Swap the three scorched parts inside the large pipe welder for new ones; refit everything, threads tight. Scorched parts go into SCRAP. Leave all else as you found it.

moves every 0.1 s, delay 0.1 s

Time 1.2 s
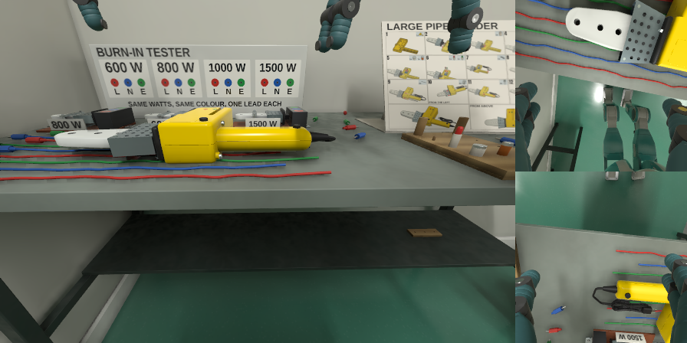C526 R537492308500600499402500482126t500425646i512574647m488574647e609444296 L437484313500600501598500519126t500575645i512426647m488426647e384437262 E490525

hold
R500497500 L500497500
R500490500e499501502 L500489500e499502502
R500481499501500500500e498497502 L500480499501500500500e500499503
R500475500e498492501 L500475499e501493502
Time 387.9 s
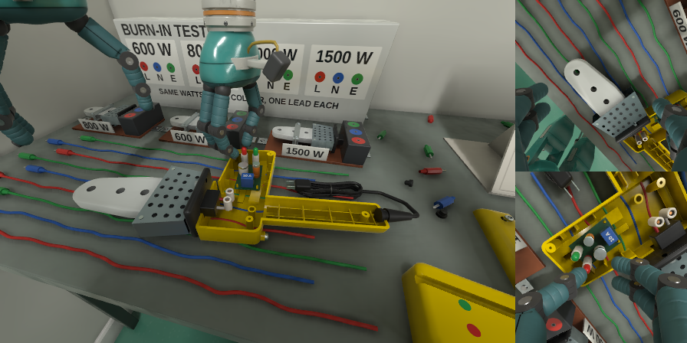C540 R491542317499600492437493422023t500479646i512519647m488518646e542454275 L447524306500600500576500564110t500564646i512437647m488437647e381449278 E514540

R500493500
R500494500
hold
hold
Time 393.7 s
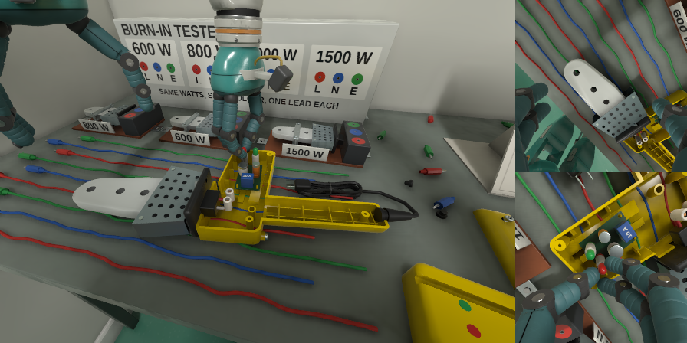C540 R493547321498599490438491422003t500489645i512513647m488505644e540461275 L447524306500600500576500564110t500564646i512437647m488437647e381449277 E514540

Ri500502499m500507501
Ri500500499m500506502
Rm500505501
Rm500503501
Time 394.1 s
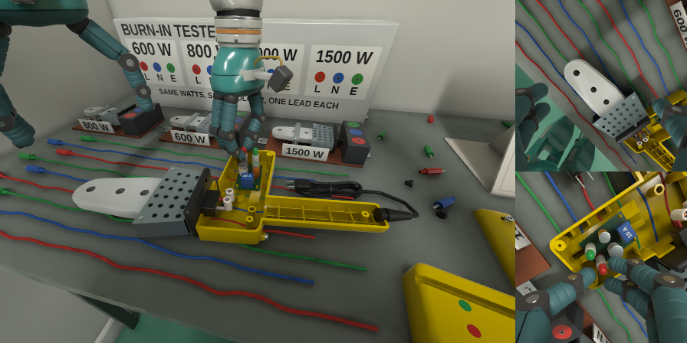C540 R493547321498599490438491422011t500485645i512515647m488512646e540461275 L447524306500600500576500564110t500564646i512437647m488437647e381449278 E514540

hold
hold
R501492499500499500500t500491500i500508500m500509500
R503484497500497500500t500483500i500516500m500518500
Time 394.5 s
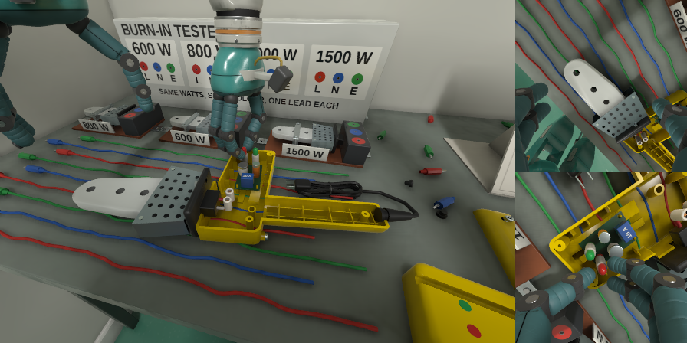C540 R493546321499599490438491422015t500484645i512516647m488515646e540460275 L447524306500600500576500564110t500564646i512437647m488437647e381449278 E514540

R507485493500492500500t500476500i500524500m500525500
R510491489501487501500t500473500i500527500m500528500
R513494487501483502500t500472500i500529500m500528500
R514494485501481502500t500476500i500524500m500524500
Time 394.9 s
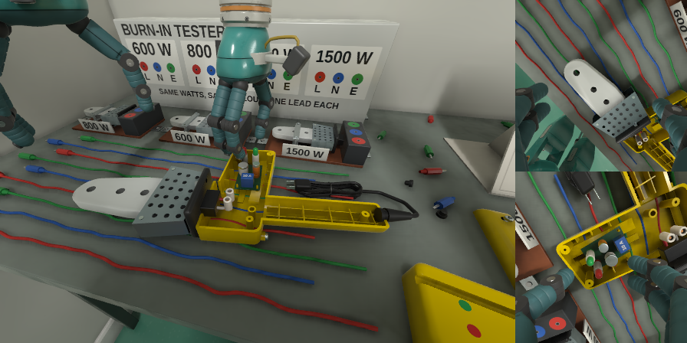C540 R498541316499600491457491410082t500450646i512549647m488549647e549453275 L448524306500600500576500564110t500564646i512437647m488437647e381449278 E514540

R515495485501481501500
R515495484500482501500
R515495484500482501500
R515495485501481501500
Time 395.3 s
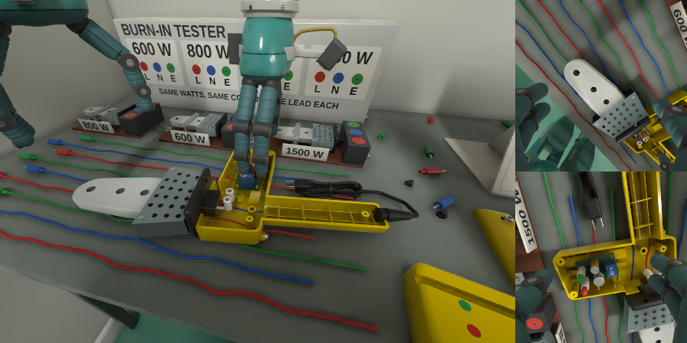C540 R505539309499600492484492402104t500439646i512559647m488560647e559448275 L447524306500600500576500564110t500564646i512437647m488437647e381449278 E514540

R515495485501481501500
R515496485500481501500
R514497485500481501500
R514498486500482501500
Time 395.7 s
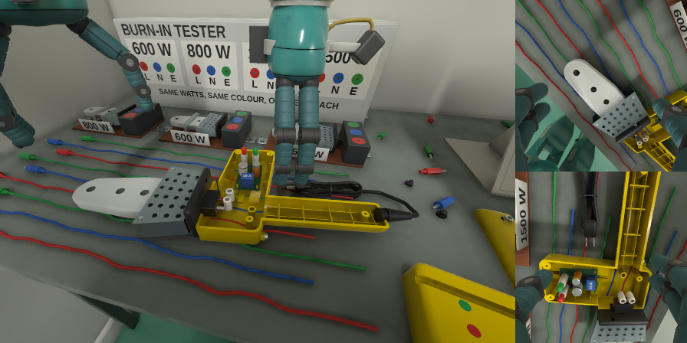C540 R510537303499600493510493401104t500439646i512559647m488560647e568445273 L447524306500600500576500564110t500564646i512437647m488437647e381449277 E514540

R512498488500482501500
R510499490501481501500
R509499490501481501500
R509499491501482501500
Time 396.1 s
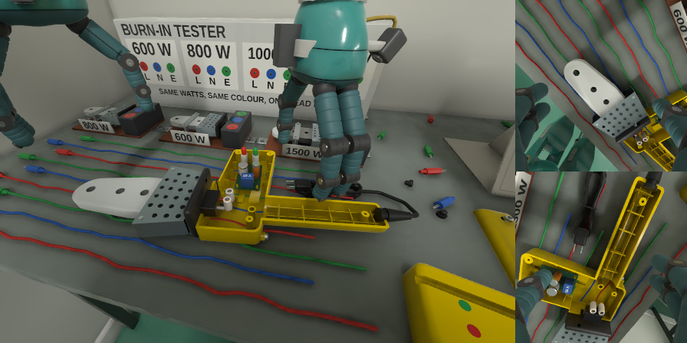C540 R515536298499600494538494408104t500439646i512559647m488560647e574443271 L447524306500600500576500564110t500564646i512437647m488437647e381449277 E514540

R509500491501482501500
R509500490500481501500
R509500490500481501500e509496496
R509500491501481501500e509496495
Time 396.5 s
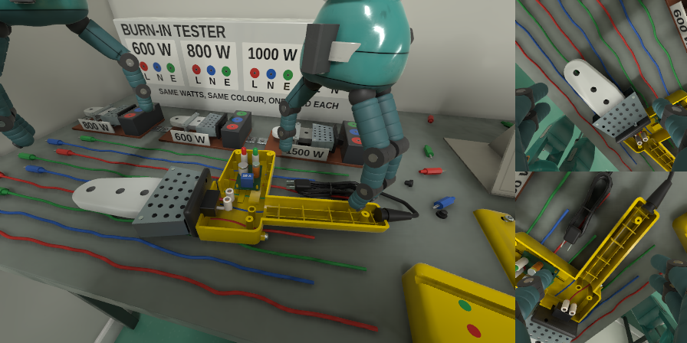C540 R519536294499600494563496422104t500439646i512559647m488560647e579442269 L447524306500600500576500564110t500564646i512437647m488437647e381449278 E514540

R509500491501482500500
R509500490501482500500
R510501490500481501500
R510500491500481501500
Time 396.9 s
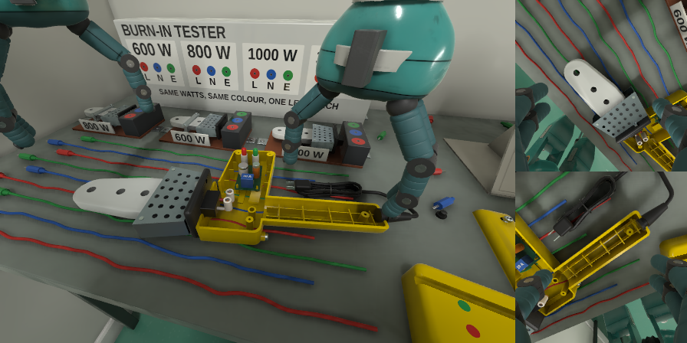C540 R524537289499600495585498447104t500439646i512559647m488560647e584442267 L447524306500600500576500564110t500564646i512437647m488437647e381450277 E514540

R509500491501482500500
R509500490501482500500
R509500490501481500500
R509500490500481501500
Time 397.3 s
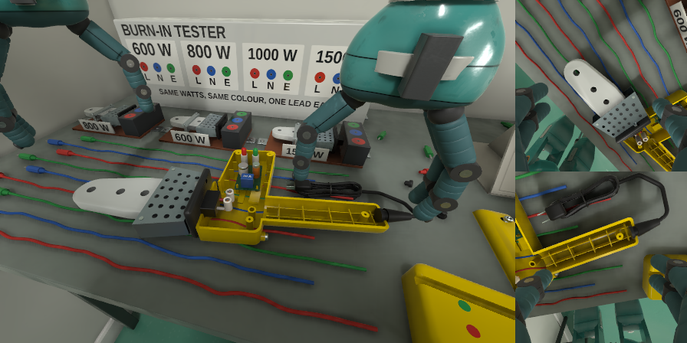C540 R528537285500600497596500473104t500439646i512559647m488560647e589442264 L447524306500600500576500564110t500564646i512437647m488437647e381449277 E514540

R510500491500482501500
R509500491501482500500
R509500491501481500500e508496494
R509500490500481500500e508496494
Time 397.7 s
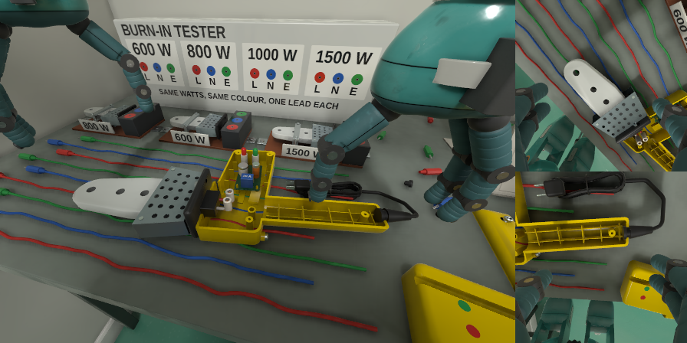C540 R532537281499600497600501498104t500439646i512559647m488560647e593441262 L447524306500600500576500564110t500564646i512437647m488437647e381449277 E514540

R509501490500481500500e509498494
R510502490501481500500
R510501491501482500500
R510501490501482500500
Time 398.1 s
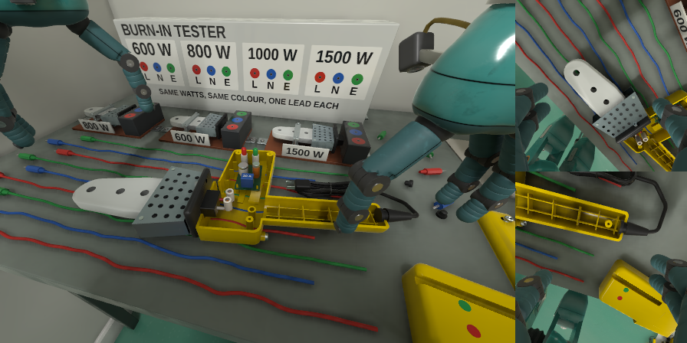C540 R537537276500600498595501530104t500439646i512559647m488560647e598441259 L447524306500600500576500564110t500564646i512437647m488437647e381449277 E514540

R512503487500481500500
R514504485500481500500
R516505484501482500500
R516505484501482500500
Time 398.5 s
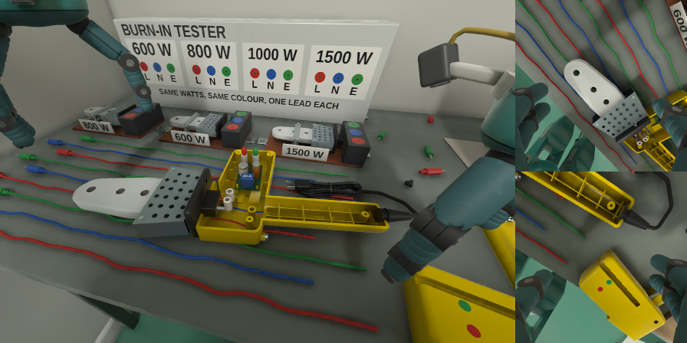C540 R542538271500600499585501553104t500439646i512559647m488560647e604441254 L447524306500600500576500564110t500564646i512437647m488437647e381449277 E514540

R515506485500481500500e512499489
R515506485500481500500e511498489
R515506485501481500500
R515505485501482500500
